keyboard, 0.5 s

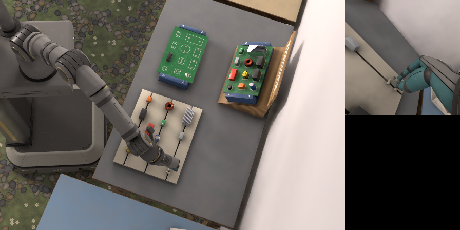R 64 1649 415, 0 100 0, 94 0 -33, 0, tips 13 31 105, 14 47 105, 5 37 59. Base. Camera 1687, 4 94 34, 100 -4 0

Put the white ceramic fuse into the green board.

> d1 r23 w104
